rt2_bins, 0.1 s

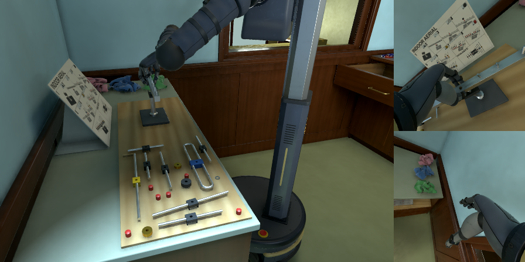R 449 -442 1221, 0 0 -100, 100 0 0, 96, tips 15 -12 123, 21 106 124, 4 106 125, -13 107 122, -28 104 102. L 484 213 963, 0 0 -100, -76 -65 0, 15, tips 15 -30 124, 24 -60 126, 6 -60 125, -10 -42 56, -22 -42 51. Base. Camera -166 1139 1298, 37 -80 -46, -91 -42 -1

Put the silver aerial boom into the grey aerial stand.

0 128 128 128 128 128 128 0 128 128 128 128 128 128 128 128 128 128 128 128 128 128 128 128 128 127 128 128 128 254 128 128 128 128 128 128 128 128 128 128 128 128 128 128 128 128 128 128
